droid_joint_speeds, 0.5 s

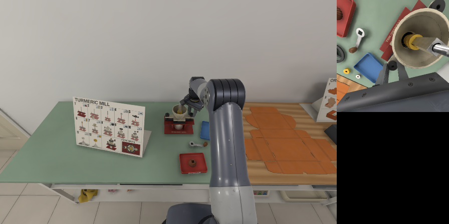R joints -8 60 53 0 66 -139, 654 84 132, 1 1 -100, 54 84 1, 24. Torso joints 573. Base. Camera 22 162 781, 70 7 -71, 11 -99 0

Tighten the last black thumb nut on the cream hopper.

[0.00, 0.00, 0.01, 0.01, -0.01, 2.21, 0.91, 0.000, 0.000, 0.000, 0.000]
